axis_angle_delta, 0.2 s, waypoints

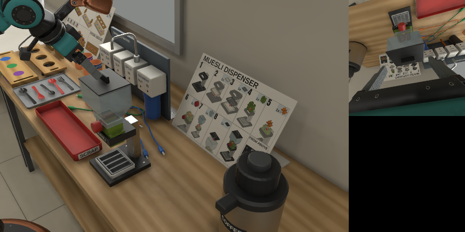R 478 -86 396, 53 7 -85, -13 99 0, 110. Base. Camera 245 -946 835, 42 71 -57, 86 -51 0

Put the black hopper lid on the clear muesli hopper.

position: -5.2 -0.7 2.3; rotation: -0.16 0.98 -0.12 0.1
base: 0.0 0.0 0.0
